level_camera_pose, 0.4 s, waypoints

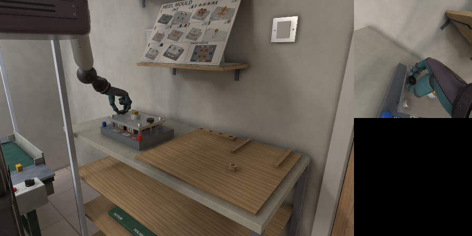R -263 275 1035, 13 98 14, 74 -19 65, 22, tips 15 27 124, 24 64 126, 6 66 125, -10 41 57, -21 41 51. Base. Camera 380, 0 29 96, 100 1 0
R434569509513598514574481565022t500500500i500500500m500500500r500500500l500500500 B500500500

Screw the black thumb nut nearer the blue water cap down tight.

R434569508518598498597482486008t503521493i498488496m500488495r499501500l500501499
